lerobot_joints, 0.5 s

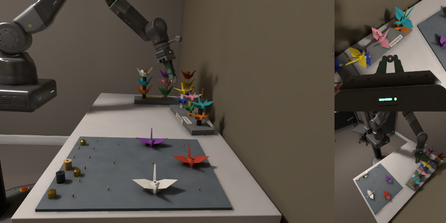R joints -14 50 77 -28 36 -119, 714 39 206, 38 -19 -91, -44 -90 1, 20. Torso joints 529. Base. Camera 598 -1026 381, 9 95 -31, 99 -7 7
{"j1.pos": -13.9, "j2.pos": 50.1, "j3.pos": 77.4, "j4.pos": -28.0, "j5.pos": 36.3, "j6.pos": -119.4, "grip.pos": 18, "t1.pos": 529.2, "forward.pos": 0.0, "left.pos": 0.0, "turn_left.pos": 0.0}

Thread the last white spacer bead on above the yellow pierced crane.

{"j1.pos": -19.1, "j2.pos": 54.4, "j3.pos": 62.1, "j4.pos": -16.4, "j5.pos": 42.2, "j6.pos": -143.6, "grip.pos": 0, "t1.pos": 529.2, "forward.pos": -0.1, "left.pos": -0.1, "turn_left.pos": 0.0}
